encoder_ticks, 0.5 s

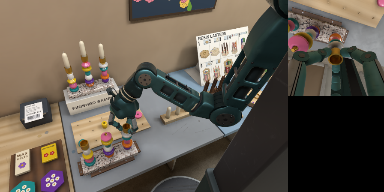R joints -73 -1 117 15 -79 158, 151 335 169, -1 -2 -100, 13 -99 2, 23, tips 0 -20 152, 16 9 151, -19 11 152. Torso joints 827. Base. Camera -283 315 730, 73 -7 -68, -7 -100 3
1214,2036,3374,2224,1145,3849,23,0,-20,152,16,9,151,-19,11,152,827,0,0,2048

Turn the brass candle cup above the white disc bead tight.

1179,2023,3388,2123,1178,3988,8,0,2,141,-9,-5,135,9,-4,135,827,0,0,2048
